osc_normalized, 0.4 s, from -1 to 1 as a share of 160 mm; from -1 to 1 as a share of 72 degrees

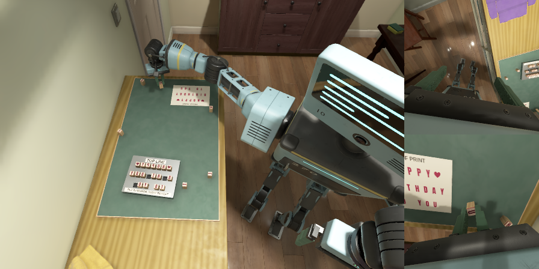R -39 -855 77, 1 -1 -100, 77 -63 1, 17. L 432 9 446, 0 0 -100, 0 -100 0, 110. Base. Camera 596 -184 949, -46 -29 -84, -54 84 0

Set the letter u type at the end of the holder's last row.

[0.618, 0.317, 0.183, 0.010, -0.001, -0.316, 0.99, 0.000, 0.000, 0.000, 0.000, 0.000, 0.000, -1.00, 0.000, 0.000, 0.000]
